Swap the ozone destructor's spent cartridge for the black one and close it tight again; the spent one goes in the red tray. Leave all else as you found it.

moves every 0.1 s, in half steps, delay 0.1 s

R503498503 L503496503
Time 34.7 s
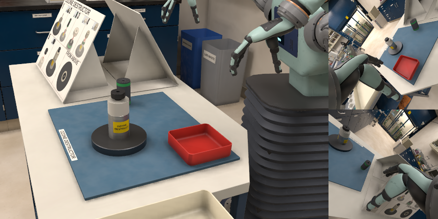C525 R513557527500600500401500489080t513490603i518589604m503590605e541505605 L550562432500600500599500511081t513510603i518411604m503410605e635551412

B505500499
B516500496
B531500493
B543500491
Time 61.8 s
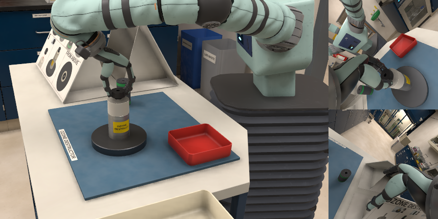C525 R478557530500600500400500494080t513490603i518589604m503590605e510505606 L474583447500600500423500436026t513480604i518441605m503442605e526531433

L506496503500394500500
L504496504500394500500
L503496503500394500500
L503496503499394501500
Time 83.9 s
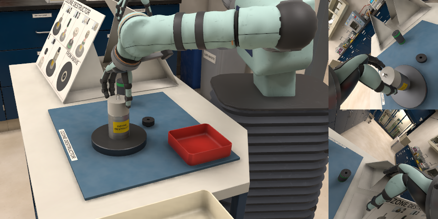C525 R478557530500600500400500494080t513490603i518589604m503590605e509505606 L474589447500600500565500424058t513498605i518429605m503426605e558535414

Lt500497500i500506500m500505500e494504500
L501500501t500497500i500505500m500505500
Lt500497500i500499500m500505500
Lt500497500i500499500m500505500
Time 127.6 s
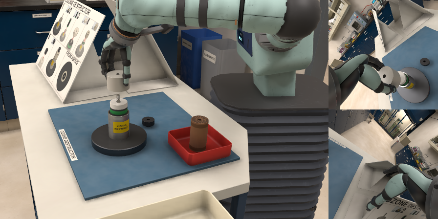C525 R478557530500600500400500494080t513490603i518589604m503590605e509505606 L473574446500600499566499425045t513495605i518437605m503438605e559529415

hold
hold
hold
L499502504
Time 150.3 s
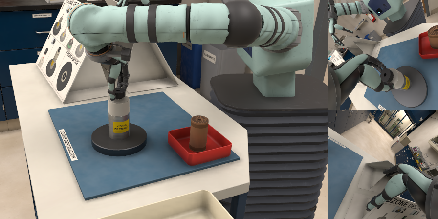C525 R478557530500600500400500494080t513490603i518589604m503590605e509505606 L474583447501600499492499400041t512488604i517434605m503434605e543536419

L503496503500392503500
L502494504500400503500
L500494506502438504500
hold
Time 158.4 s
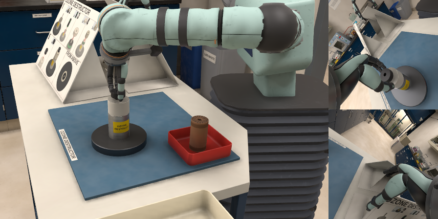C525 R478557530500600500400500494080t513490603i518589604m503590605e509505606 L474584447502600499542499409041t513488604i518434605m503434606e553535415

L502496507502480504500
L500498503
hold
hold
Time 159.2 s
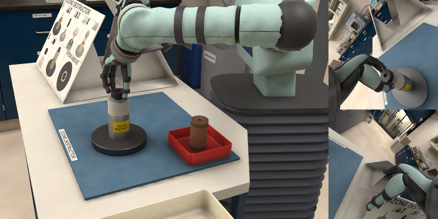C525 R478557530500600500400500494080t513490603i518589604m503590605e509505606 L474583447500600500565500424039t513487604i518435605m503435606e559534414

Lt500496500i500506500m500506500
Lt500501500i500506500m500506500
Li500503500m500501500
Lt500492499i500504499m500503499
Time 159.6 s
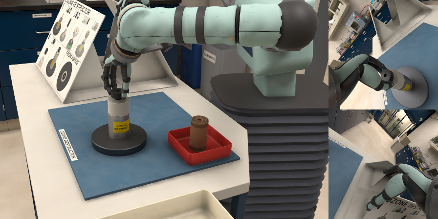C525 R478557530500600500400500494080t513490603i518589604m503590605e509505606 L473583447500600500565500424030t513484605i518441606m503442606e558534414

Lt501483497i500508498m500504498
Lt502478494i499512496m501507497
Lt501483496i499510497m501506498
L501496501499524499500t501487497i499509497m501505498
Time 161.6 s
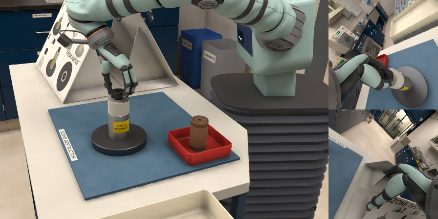C525 R478557530500600500400500494080t513490603i518589604m503590605e509505606 L474584447500600501417500555026t514481604i517441605m503442605e523520443

L502496504500608500500
L502496504500608500500t498482495i500514496
L502496504499608501500
L502496504500608503500
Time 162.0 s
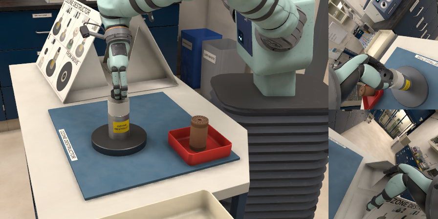C525 R478557530500600500400500494080t513490603i518589604m503590605e509505606 L474584447501600500484500599026t514481604i517441605m503442605e531515437

L503496503501608501500
L503496503501608501500
L503496503500608500500
L503496503500606500500
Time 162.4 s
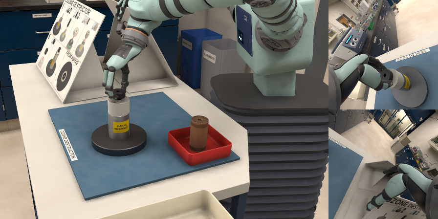C525 R478557530500600500400500494080t513490603i518589604m503590605e509505606 L473584447500600500562500579027t512481604i518442605m503442605e547517424

L503496503503606500500
L503496503503584503500
L503494503502540504500
hold
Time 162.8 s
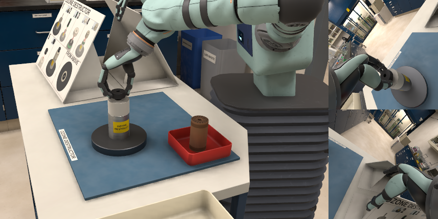C525 R478557530500600500400500494080t513490603i518589604m503590605e509505606 L474584447500600500599500514027t512481604i518442605m503442605e562524416

hold
L501496501t501485496i500511497m500507498
Lt500492499i500505499m500504499
L503496503500498500500t500499500i499500500m501500500
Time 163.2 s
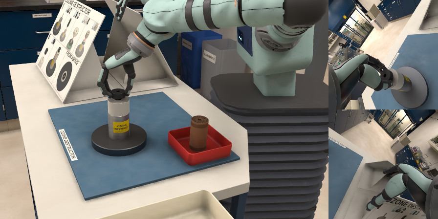C525 R478557530500600500400500494080t513490603i518589604m503590605e509505606 L473584447500600500599500513027t512482604i519442605m503442605e562524416

L503496503500496500500t500501500i499499500m500499500
L503496503500496500500t500501500i500499500m500498500
L503496503500472500500t500502500i500498500m500498500
L503496503500430500500t500502500i500497500m500497500
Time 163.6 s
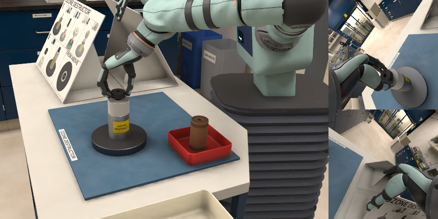C525 R478557530500600500400500494080t513490603i518589604m503590605e509505606 L474584447500600500598500518031t512483604i518440605m503440606e562524416

L501496501500404500500t500504500i500494500m500494500e434470535
L500496503500396500500t501503500i500494500
L500496503499392499500i500497500
L503496503499392499500
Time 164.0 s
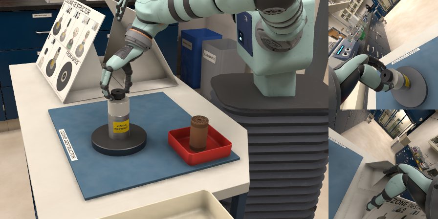C525 R478557530500600500400500494080t513490603i518589604m503590605e509505606 L473584447500600501563499578040t512487604i518434606m503434606e550519422

L503496503499392499500
L504496501499392499500
L503498503499394499500m500501500
L503496503499394499500
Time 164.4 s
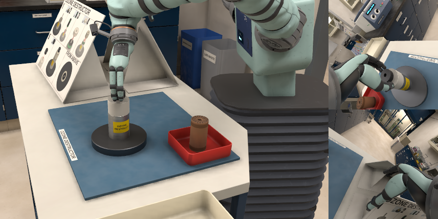C525 R478557530500600500400500494080t513490603i518589604m503590605e509505606 L474584447500600501486499599041t513487604i518434606m503433606e534515434

L503496503499394499500
L503496503500396500500
L503498503499396501500
L501498501500396500500
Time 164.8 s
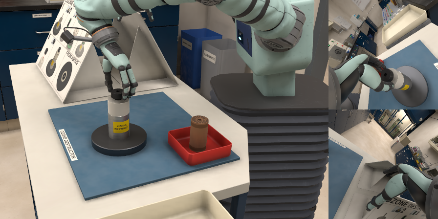C525 R478557530500600500400500494080t513490603i518589604m503590605e510505606 L474584447500600500419500558041t513487604i518434606m503434606e524519442

L501498501500396500500
L503498503500396500500
L504496501500396500500
L504496501500394500500
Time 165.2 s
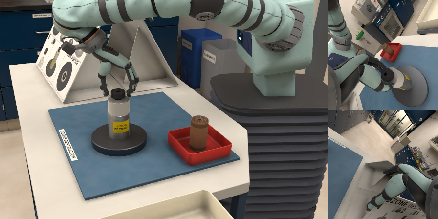C525 R478557530500600500400500494080t513490603i518589604m503590605e510505606 L473584447500600500402500482041t513487604i518434606m503434606e521526442

L504498501500394500500
L504498501500396500500
L504496501500396500500
L503496503499394501500
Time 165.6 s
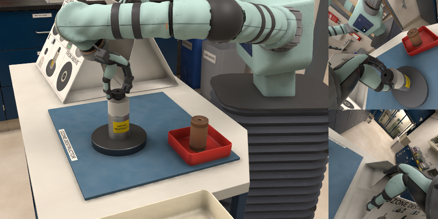C525 R478557530500600500400500494080t513490603i518589604m503590605e510505606 L474584447501600500445500416041t513487604i518434606m503434606e529535430

L503496503500394503500
L503496503500392503500
L503496503500392503500
L502496504500394503500
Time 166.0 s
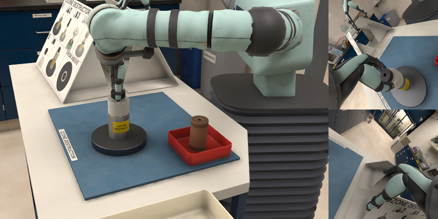C525 R478557530500600500400500494080t513490603i518589604m503590605e510505606 L474584447501600499524499403041t513487604i518434606m503434606e546538418

L500494506500420503500
L500494506502462504500
hold
hold
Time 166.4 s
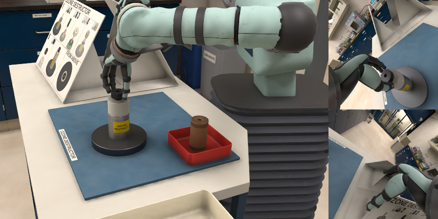C525 R478557530500600500400500494080t513490603i518589604m503590605e509505606 L474583447500600500566500425041t513487604i518434606m503434606e558535414

L503498503
Lt500495500i500505500m500506500
hold
Lt500495500i500506500m500506500
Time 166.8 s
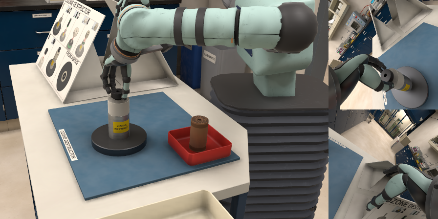C525 R478557530500600500400500494080t513490603i518589604m503590605e509505606 L474584447500600500565500424036t513485604i518436606m503437606e559535414

Lt500496500i500506500m500506500
Lt500501500i500506500m500506500
Lt500499500i500502500m500501500
Lt501491498i499505498m500503498
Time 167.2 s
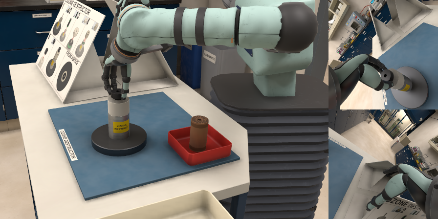C525 R478557530500600500400500494080t513490603i518589604m503590605e509505606 L473584447500600500565500424030t513484605i518442606m503442606e558535414

Lt501482496i499509497m500505497
Lt502478494i499512496m500507497
hold
L501496501499522499500i500513497
L501496501499564499500m501507498
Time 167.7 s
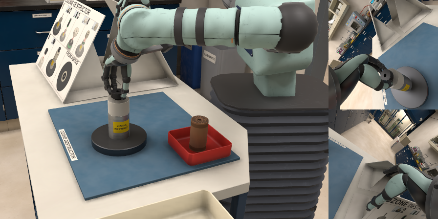C525 R478557530500600500400500494080t513490603i518589604m503590605e509505606 L474584447500600500565500424026t513481604i518442605m503443605e559535414

L501496501500592500500t501480495e431512524
L501496501500600500500
L503496503500600500500
L503498503500602500500
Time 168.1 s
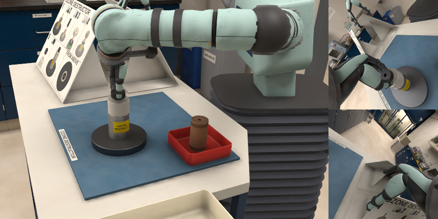C525 R478557530500600500400500494080t513490603i518589604m503590605e509505606 L474584447500600500511500401026t514481604i519442606m504442605e546537418

L502498504499602501500
L502496504497602500500
L503496503497602500500
L502498504497600500500
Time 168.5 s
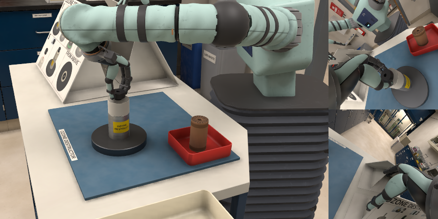C525 R478557530500600500400500494080t513490603i518589604m503590605e510505606 L474584447500600501438501421026t514481604i519442606m504442605e529536429

L502496504497602500500
L503496503497602500500
L503496503497602500500t499481494i498514495
L501496501497602500500
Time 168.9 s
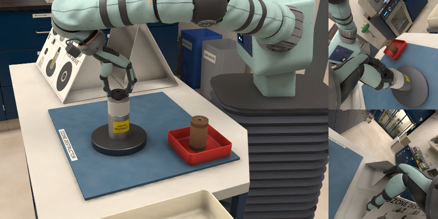C525 R478557530500600500400500494080t513490603i518589604m503590605e510505606 L474584447500600501401500486026t514481604i519442606m504443605e521528440

L501496501499604501500
L502496504499602501500
L502496504499602501500
L501496501500602500500
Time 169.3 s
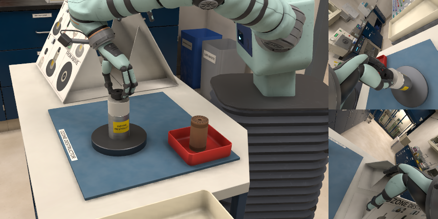C525 R478557530500600500400500494080t513490603i518589604m503590605e510505606 L474584447500600500419500558026t514480604i518441605m503442606e523520443

L502496504500602500500t498481495
L502496504499604501500
L502496504499600501500
L502496504500596500500
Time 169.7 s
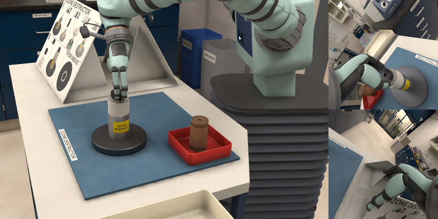C525 R478557530500600500400500494080t513490603i518589604m503590605e509505606 L474584447500600500493500600026t513481604i518441605m503442606e534515434

L503496503501590501500
L503496503501584501500
L503496503501576501500
L503496503500570500500
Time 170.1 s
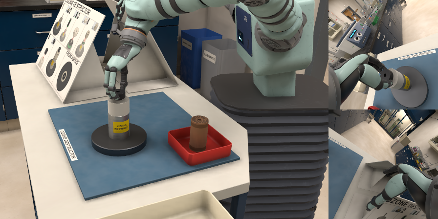C525 R478557530500600500400500494080t513490603i518589604m503590605e509505606 L474584447500600500556500583026t513481604i517441605m503442606e547518424

L503496503500564500500
L502496504501558501500
L502496504501550501500t496481494i500514496m501508497
L503496503500544500500
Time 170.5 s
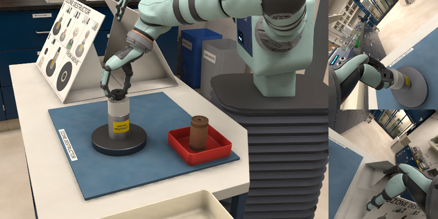C525 R478557530500600500400500494080t513490603i518589604m503590605e509505606 L474584447500600500587500549026t516480604i517441605m503442606e556522419

L503496503500532500500
Lt493481494
hold
L503496503500502500500t491481494
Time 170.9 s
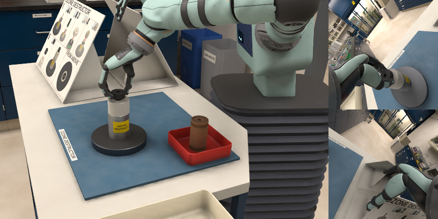C525 R478557530500600500400500494080t513490603i518589604m503590605e509505606 L474584447500600500594500533026t517480604i517441605m503443605e559523417

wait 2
Lt494491498i501507499m500504499
Lt501500500i500501500m500501500
L503494503t500501500i500499500m500499500
Lt500501500i500499500m500498500
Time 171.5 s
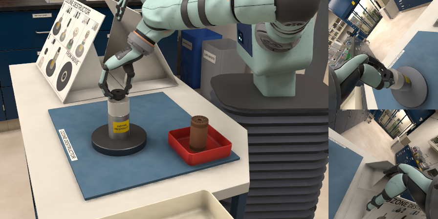C525 R478557530500600500400500494080t513490603i518589604m503590605e509505606 L474584447500600500595500533028t518481605i517440605m503442606e559523417

Lt499502500i500498500m500498500
Lt499503500i500498500m500497500
Lt497508500i500491500m500491500
Lt496513500i500487500m500486500
Lt496516500i501483500m501483499
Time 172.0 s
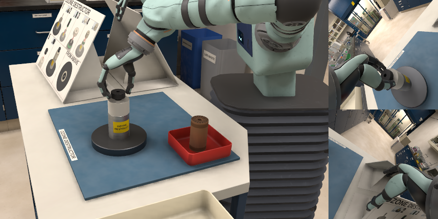C525 R478557530500600500400500494080t513490603i518589604m503590605e509505606 L474584447500600500595500532046t516490605i517431606m503432606e559523417

Li501489500
hold
Lt499503500m500497500
hold
hold
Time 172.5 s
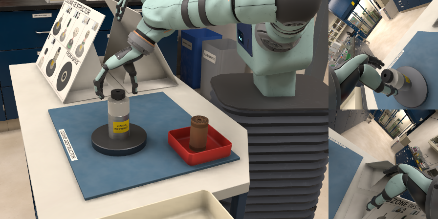C525 R478557530500600500400500494080t513490603i518589604m503590605e509505606 L474584447500600500595500532070t513502605i518420606m504419605e559523417

L503486503
L503474503
L504456504
L509436505
